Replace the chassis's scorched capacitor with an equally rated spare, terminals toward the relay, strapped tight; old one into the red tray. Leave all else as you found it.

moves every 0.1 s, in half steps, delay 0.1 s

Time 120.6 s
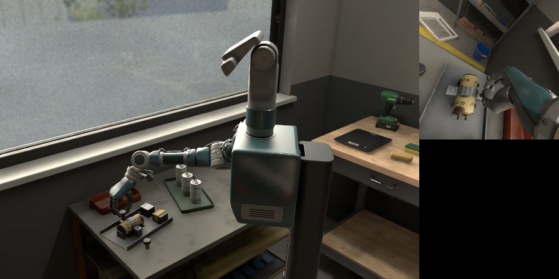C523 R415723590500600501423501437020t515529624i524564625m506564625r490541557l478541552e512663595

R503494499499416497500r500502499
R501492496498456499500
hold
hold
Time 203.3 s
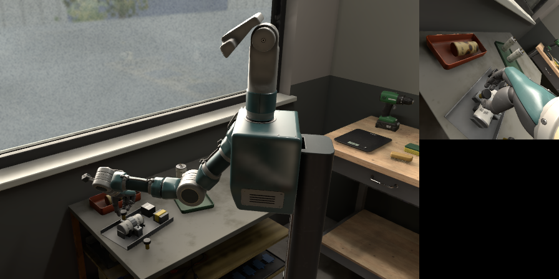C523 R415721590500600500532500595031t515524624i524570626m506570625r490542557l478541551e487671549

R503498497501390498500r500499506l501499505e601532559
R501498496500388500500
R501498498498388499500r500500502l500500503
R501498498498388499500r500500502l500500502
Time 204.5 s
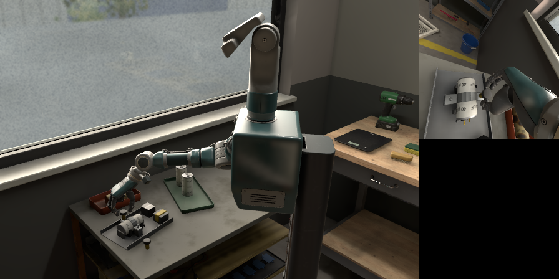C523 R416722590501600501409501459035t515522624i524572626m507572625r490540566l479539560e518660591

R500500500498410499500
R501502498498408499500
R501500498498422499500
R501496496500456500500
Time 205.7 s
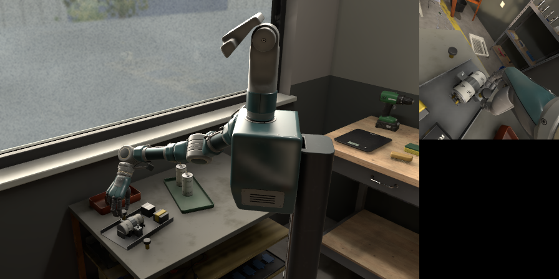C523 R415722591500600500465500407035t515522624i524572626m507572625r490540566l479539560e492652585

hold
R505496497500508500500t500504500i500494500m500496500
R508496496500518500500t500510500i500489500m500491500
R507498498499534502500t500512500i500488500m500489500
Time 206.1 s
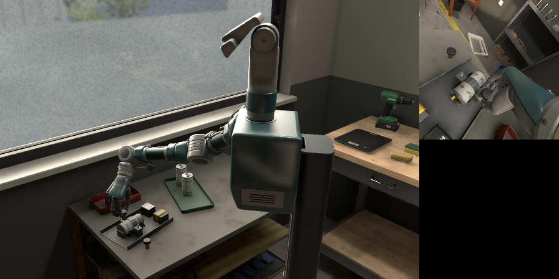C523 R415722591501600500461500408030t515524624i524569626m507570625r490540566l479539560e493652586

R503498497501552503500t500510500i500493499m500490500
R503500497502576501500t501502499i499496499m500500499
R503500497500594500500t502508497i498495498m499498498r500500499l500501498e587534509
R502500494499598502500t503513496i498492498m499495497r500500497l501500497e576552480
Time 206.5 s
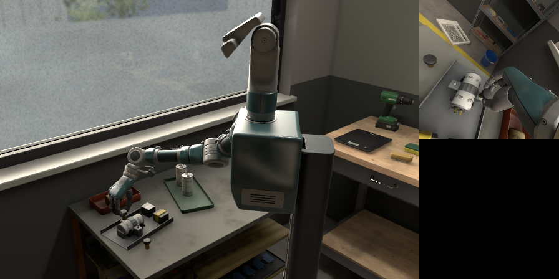C523 R415722591501600500424501435021t514528625i525563626m507565626r490540566l479539560e507657590

R501498496501596503500t503515496i498491497m499493497l501500497e559564453
R501498496501594503500i498490497m500493497r500500497l501501497
R501498496501596503500r500500497l501500497e521552440
R501498496502600501500m500493498r500500497l500500498
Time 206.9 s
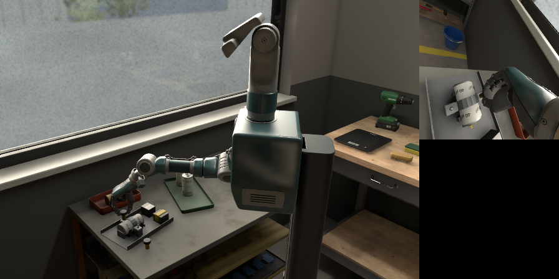C523 R416722591500600499400500501020t514529624i524563626m506564625r490540563l479540556e521669583

R501498496502606501500r500500497l500500498
R501498496504610501500
R503498499502612501500r500501497l500501498
R503498497502612501500e421506423
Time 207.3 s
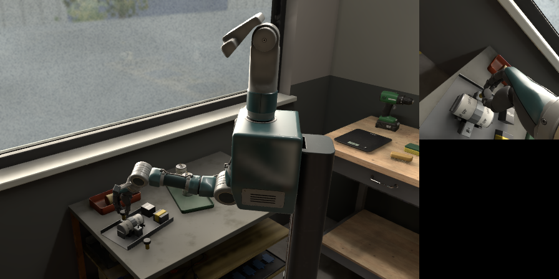C523 R416723590500600499430500572020t515529624i524563626m506564625r490540559l479540554e518679564

R503498497503612499500e412482460
R503498497501612498500r500501498l500501499e404464491
R502498501501614498500e395452488
R504498501503612499500
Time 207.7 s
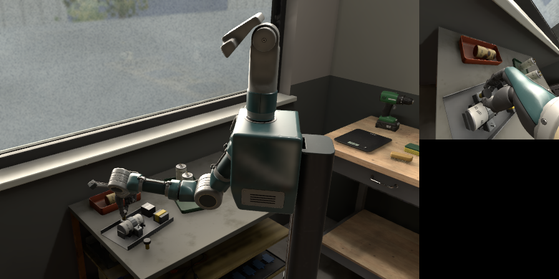C523 R416723590499600499506501600020t515529624i524563626m506564625r490541557l478541552e501677554

R502498501502608501500t501515496r499502499l500501499
R503498499502596501500
R503498497500558500500
R503498497500520500500
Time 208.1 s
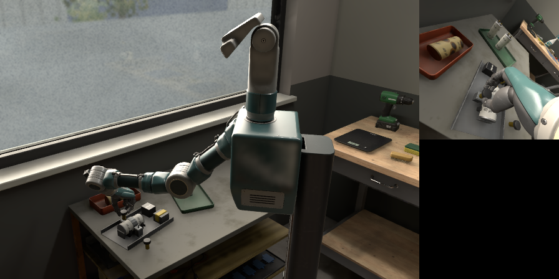C523 R415723591500600500572500570019t514528624i524562626m506564625r490543556l478542551e479664549

hold
hold
R502498494t502512497i499494498m500495498
R500498494500496500500t501504499i500498499m500498499
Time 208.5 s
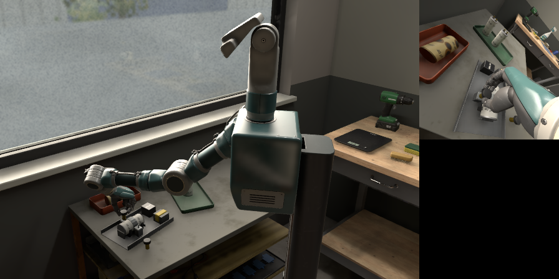C523 R415723591500600500574500567020t514528624i524562626m506564625r490543556l478542551e476661549

R498496493500486500500t500499500i500501500m500501500
R500496494500478500500t500498500m500501500
R501494496500468500500t499497500i499501500m500501500
R501494498500454500500t499497500i499501500m500502500
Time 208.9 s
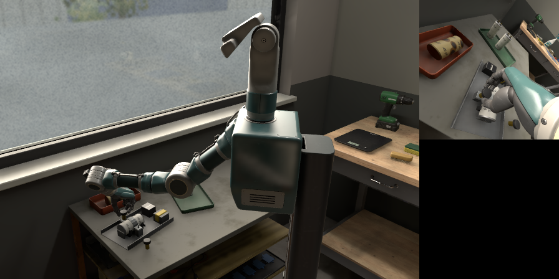C523 R415722590500600500566500575024t514527624i524566626m506566626r490543556l478542551e478663548

R501494498500426500500t500495500i499505499m500505499r500499501l500499501
R501494498500402500500i500507499m500507499r500499502l501498504e594554534
R503496497501392498500t501497500i500506499r500498506l500499503
R505498497501390498500i500502500m500501500r500499504l501498505
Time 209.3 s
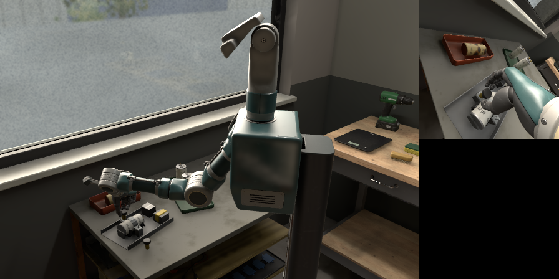C523 R415721590500600500512500599034t514522624i523572625m506572625r490542557l478541553e493674552

R503500497500388500500r500499507l500500503e599512573
R501498498500388500500l500500503
R502498501498388499500r500499503l500500502
R502498501498390499500r500500502
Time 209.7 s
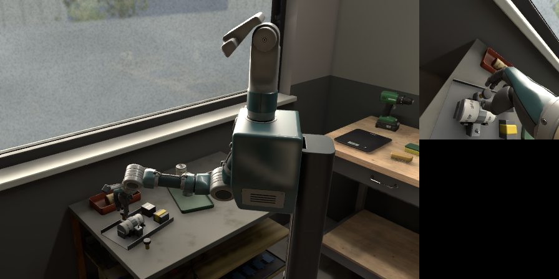C523 R415721590501600501434500575035t515522624i523572626m506572625r490541565l478540557e514677566

R502498501497396501500l501500501
R502498501498400499500r500500501l501500501
R501498503498406499500
R501496504496414499500l500499501
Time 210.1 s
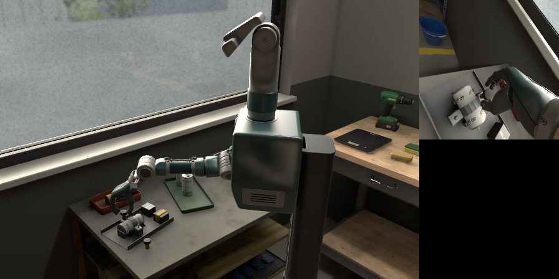C523 R416722590501600501400501507035t515522624i523572626m506572625r490540566l479540559e522667585

R501496504496416499500
R500496506497416501500
R501498504497416501500
R501500503498414499500
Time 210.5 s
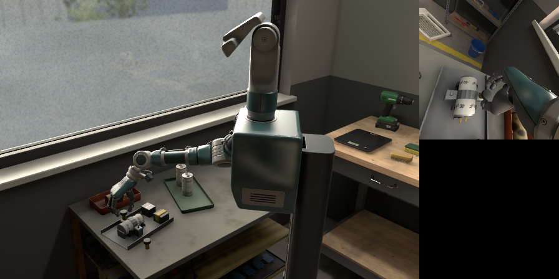C523 R416722590501600501416501446035t515522624i523572626m506572625r490540566l478539559e515658592

R500502500498408499500
R501500498500416500500
R501498496500450500500
hold
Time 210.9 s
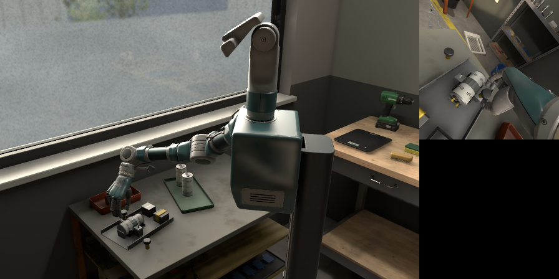C523 R415722590500600500462500408035t515522624i523572626m506572625r490540566l478539559e496653587

hold
hold
R503498497
Rt500501500i500498500
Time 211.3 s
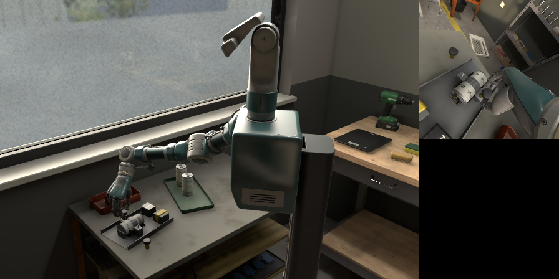C523 R415722591500600500464500407035t515522624i523572626m506572625r490540566l478539559e493651586

R503498497500506500500t500507500i500493500m500494500
R504498499500514500500t500512500i500488500m500489500
R506498500502528501500t500512500i500489500m500489500
R505496497501544503500t500499500i500497500m500495500
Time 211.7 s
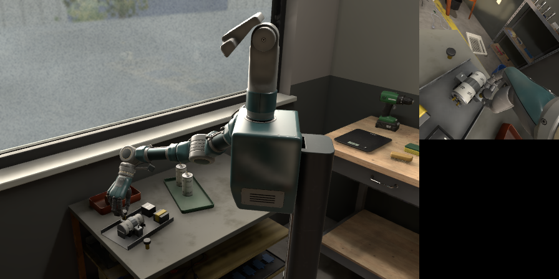C523 R415722591501600500457500409022t514528625i524565626m506565625r490540566l478539559e495652586

R504498499501566503500t501504498i500497498m500499499e574520525
R503500499502584501500t503511497i499495498m500497498r500500497l501501498
R503500497500594500500t503517495i499492497m500495497e579532504
R502496494499594504500t503515496m500493497r500500497l501501497e567556473
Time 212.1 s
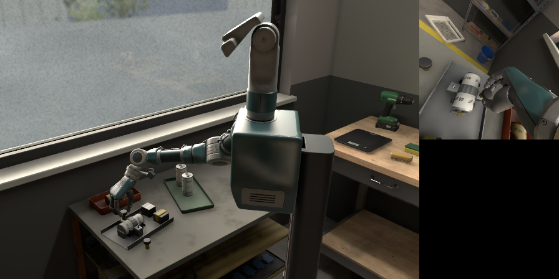C523 R416723591501600501418501443021t514529624i524564626m506565625r490540565l479539558e510656591

R502496494501594504500i498491497m500492497r500500497e552566449
R501496496501594503500i498491498r500500497l500500498
R501496496502594501500r500500497l500500498e512554437
R501496498502598501500r500500497l500500498
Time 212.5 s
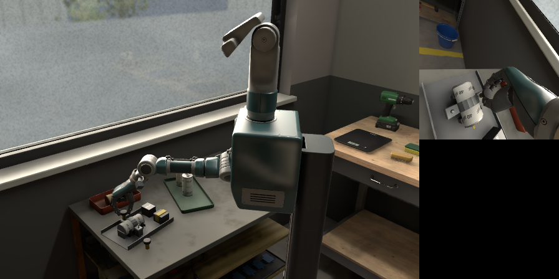C523 R416723591500600499400500509020t514530624i524564626m506565625r490540561l479540555e522668583

R501496498502608501500
R501496498504612501500r500501497l500501498
R501496498504614501500
R503496499502614501500e415502423
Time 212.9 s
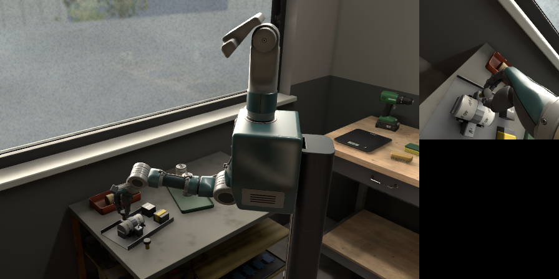C523 R416723591500600499436501577020t515529624i524564626m506565625r490541558l478541553e517679564

R503498499502612501500r500501499l500501498e408478460
R503498499503612499500e402460486
R502496501503612499500t502513496i499492497m499494497r500501499
R501496503502610501500t501512497m499495498r499501499e388438477
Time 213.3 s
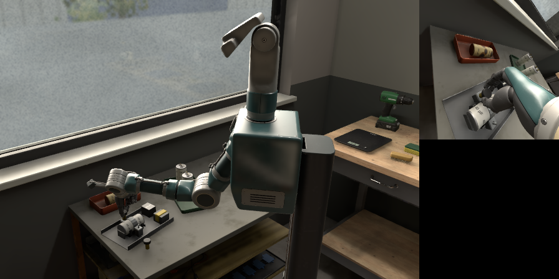C523 R416723590500600499515501599020t515529624i524564626m506564625r490542557l478542551e499676553

R502498501502606501500t502514497m500494498
R503496499500584500500t503515496i498492498r500501499
R503496497500542500500
Rt503513497i499493498
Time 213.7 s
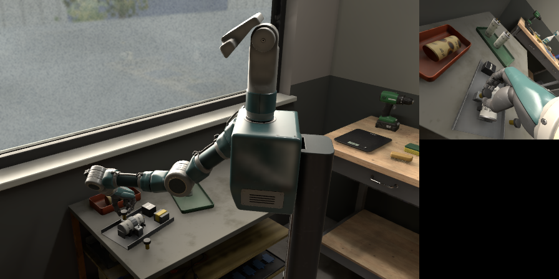C523 R416723591500600500574500568020t515529624i524564626m506564625r490543556l478542551e477662550

Ri499492498
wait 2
Rt501511497i498494498m500495498
R504496499
hold
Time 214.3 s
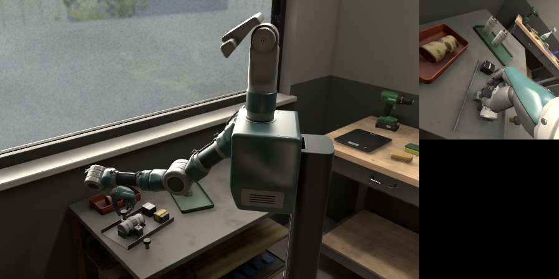C523 R416723591500600500574500567020t515529625i524564626m507564625r490543556l478542551e476661550

Rt502511497i499494498
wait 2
R503496497t501506499i500497499m500498499
R499496496500496500500t500501500i500499500m500499500
R499496496500488500500t500499500i500501500m500501500
R501494496500478500500t500498500i499501500m500501500
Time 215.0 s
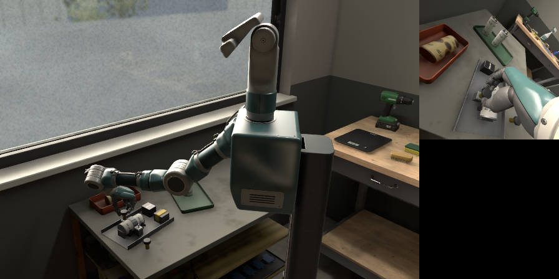C523 R416723591500600500573500568021t515528625i524564626m507565626r490543556l478542551e477661550

R501492496500466500500t500498500i499502500m500502500
R501494498500454500500t500497500i500503500m500503500
R501496498500428500500t500495500i500507500m500507500r500499502l500499501
R503496497501402498500m500505500r500498506l501498505
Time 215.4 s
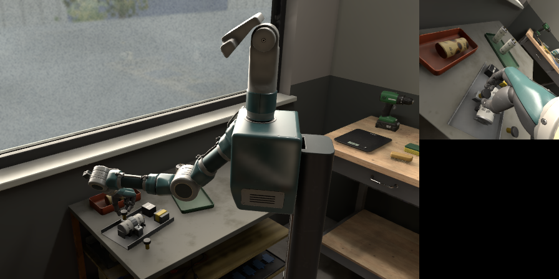C523 R416722591500600499555500584026t515526625i523567626m507567626r490543556l478542551e483667550

R505496497501390498500i500503500r500499505l500498504e606546548
R503498497500388500500r500499503l501498504
R501500496500388500500r500500502l501499504
R501500496500390500500r500500502l501500504e587492584
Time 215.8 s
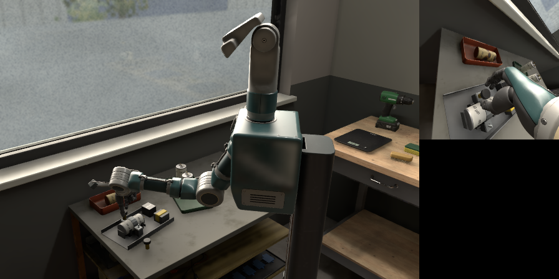C523 R416721591501600500481500598036t515521625i524572626m507572626r490541561l478539555e505677559

R501498498498390499500r500500502
R502498501498390499500r500500502
R502498501497394501500r500500502l500500501
R502498501496400499500t500501500r500500502
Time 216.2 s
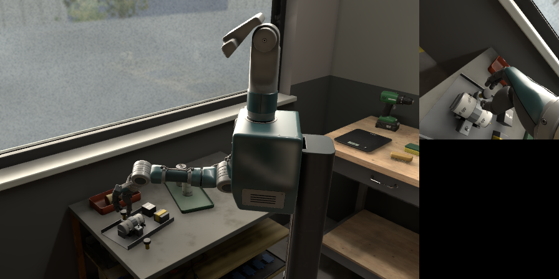C523 R416722591501600501414501552036t515521625i524572626m507572626r490541564l479539559e520673577

R501498503496408499500
R501496504497416501500r500499501
R501496504497420501500
R501496504498418499500
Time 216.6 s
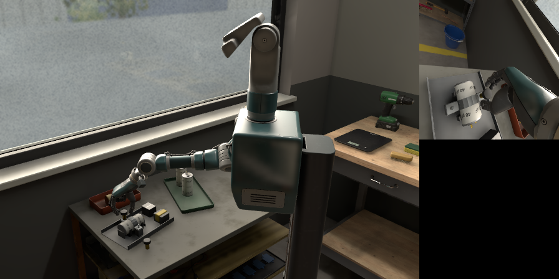C523 R416722591501600501401501484035t515522625i524572626m507572626r490541565l479539560e521661591

R499498502498416499500
R500500500498412499500
R500502500498408499500
R501502498498414499500
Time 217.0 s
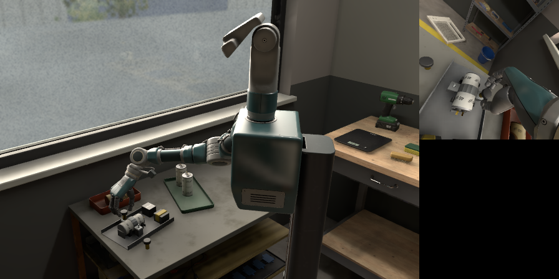C523 R416722591501600500430501429035t515522625i524572626m507572626r490540566l479539560e508656591

R501498496499448502500
R503496497500482500500
hold
R505496497502500501500
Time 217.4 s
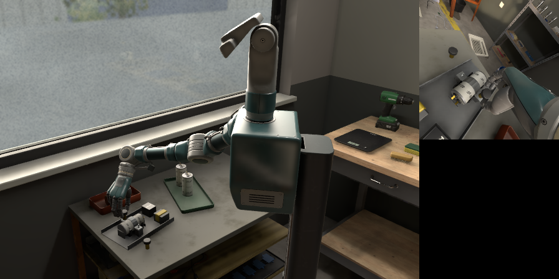C523 R415723591500600499464499407035t515522625i524572626m507572626r490540566l479539560e493652586

R503498497
hold
hold
Rt500501500i500497500m500498500
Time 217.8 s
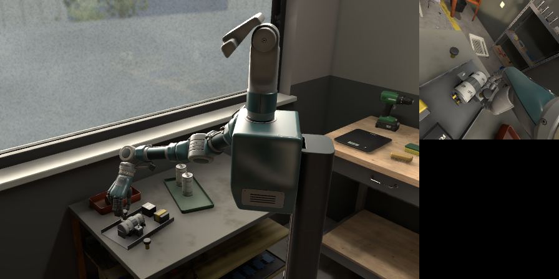C523 R416722591500600500464500407035t515522625i524572626m507572626r490540566l479539560e494652586

R503498499500508500500t500507500i500492500m500493500
R504496499500518500500t500513500i500487500m500487500
R507496498500534500500t500504499i500497499m500497499
R505498497502550501500t500507498i499495498m499497498r500500498l500500498
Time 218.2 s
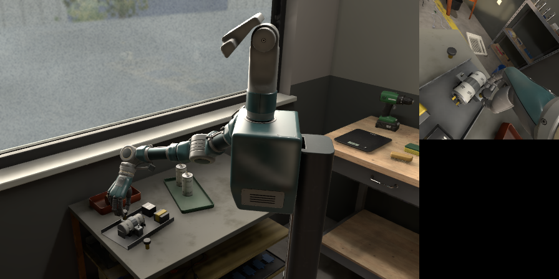C523 R416722591500600500459500409023t515528625i524565626m507566626r490540566l479539560e496653587

R504500499502572501500t502513496i499494497m499495497r500500497e576518524
R503498497502588501500t502513496i499492498m499493497l501500497
R502498494501592503500t502513496m500492497r500500497e575534496
R500496494499590504500i498491498r500500497l501501498e560560462
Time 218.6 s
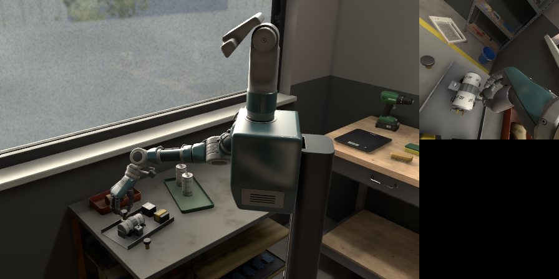C523 R416723591501600501420502440020t515530624i524565626m506566625r490540563l479539557e512656592

R501496496501590504500r500500497l500500498e543564449
R501496496501592503500r500500497l500500498
R501496496502594501500
R501496496502600501500r500501497l500501498
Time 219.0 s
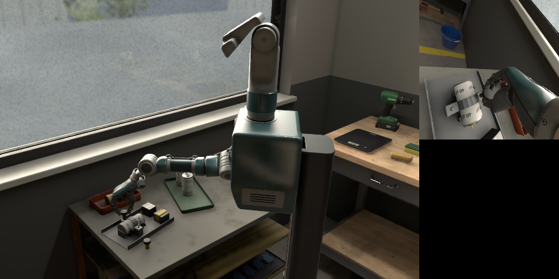C523 R416723591500600499400500504020t514530624i524564626m506566625r491540560l479540555e523668583

R501496498502608501500
R501496498502612501500
R501496498502614501500r499501499l500501498
R503496499503614499500
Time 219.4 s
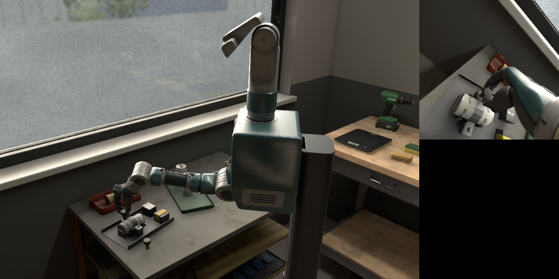C523 R416723591500600499431501573020t515530624i524564626m506565625r491541557l479541553e517679565

R503496497503612499500e403480455
R503496497503612499500r500502499e400456492
R502496501503612499500
R503496503502610501500
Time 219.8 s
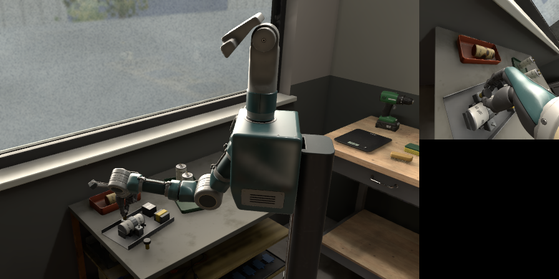C523 R416723591499600499508501600020t515530624i524564626m506565625r490542556l478541551e498676554

R503496499500604500500t501510498i499495498m500496499
R504496495500576500500t502511497i499495498
R504496495501534498500
Rt501509498
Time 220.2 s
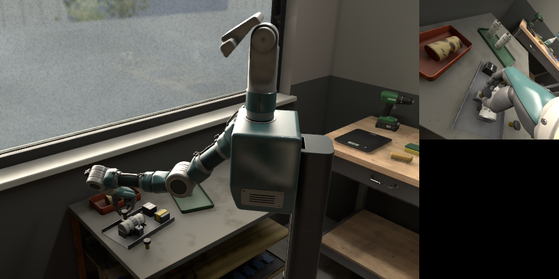C523 R416723591500600500572500569020t515530624i524564626m506565626r490543556l478541551e477662549

hold
hold
R503498497502498501500t500505499i500497499m500498499
R501498498502496501500t500500499i500501500m500501500
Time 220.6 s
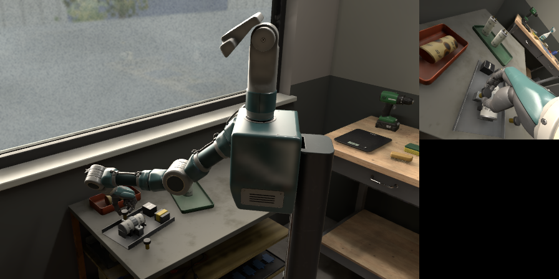C523 R416723591501600500574500567020t515529624i524564625m507565626r490543556l478541551e476661549

R501496498500490500500t500499500
R501496498500482500500t500498500i500502500m500502500
R503494499500472500500t500498500i500502500m500502500e527526508
R503494497500462500500t500497500i500503500m500503500
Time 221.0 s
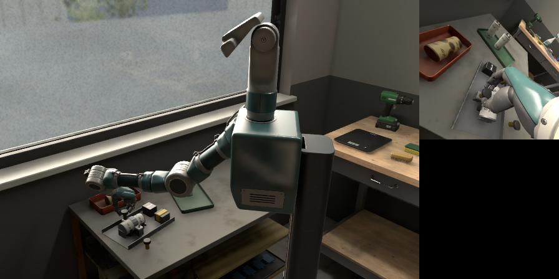C523 R416722591500600500567500574024t515527624i524567626m506568626r490543556l478541551e478663549

R503494499500438500500t500495500i500505500m500505500r500499502l501498502
R501496498500410500500m500504500r500498506l500498505
R503496497500394500500r500499504l500499504
R503498497500390500500r500497504l500499503e603532558
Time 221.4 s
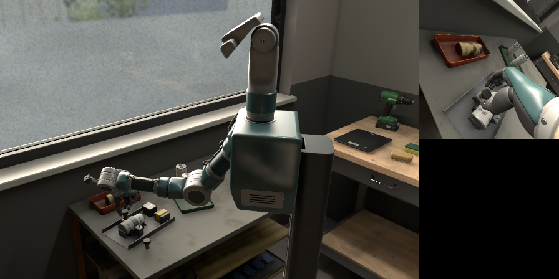C523 R416722591500600500520500598034t515523624i524571626m507572626r490541560l478539554e492673552

R503498497500388500500m500499500r500498504l500500502
R503500497499388497500
R501498498498388499500l501500502e577480587
R501498498498390499500r500501502l501499502
